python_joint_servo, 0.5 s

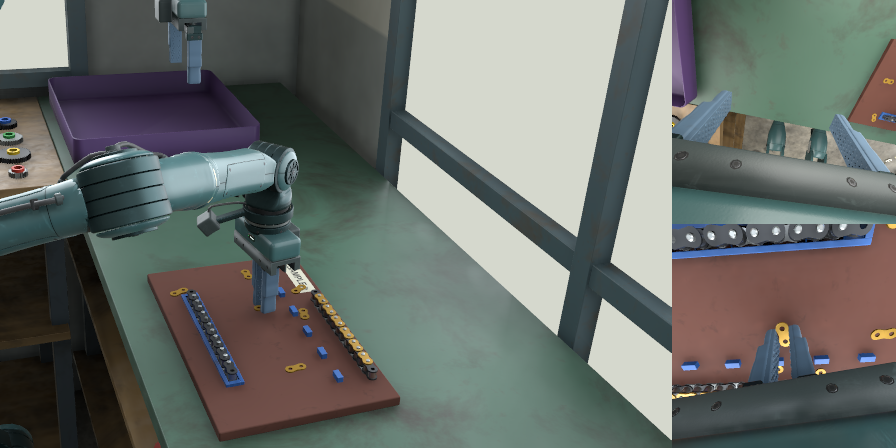R joints 119 32 -124 86 -64 76 33, 521 -198 36, 0 0 -100, -16 99 0, 13. L joints 140 23 -127 64 -45 100 -150, 507 202 267, 0 0 -100, 0 -100 0, 110. Torso joints 266. Base. Camera 127 -1281 727, 38 82 -44, 92 -39 7
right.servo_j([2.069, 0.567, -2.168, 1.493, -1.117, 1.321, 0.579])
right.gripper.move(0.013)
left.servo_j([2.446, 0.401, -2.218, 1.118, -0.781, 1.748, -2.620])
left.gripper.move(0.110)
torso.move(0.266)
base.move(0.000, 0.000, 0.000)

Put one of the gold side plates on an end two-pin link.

right.servo_j([2.120, 0.682, -2.132, 1.581, -1.141, 1.395, 0.244])
right.gripper.move(0.000)
left.servo_j([2.447, 0.400, -2.217, 1.117, -0.780, 1.749, -2.620])
